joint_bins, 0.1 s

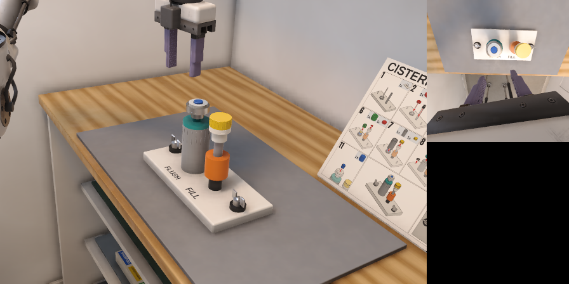R joints -65 111 63 116 59 102 106, 612 -1 274, 1 0 -100, 25 -97 0, 54. Torso joints 597. Base. Camera 161 -782 595, 50 73 -47, 84 -53 7

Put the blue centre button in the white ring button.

127 129 126 129 126 129 126 200 128 128 128 128
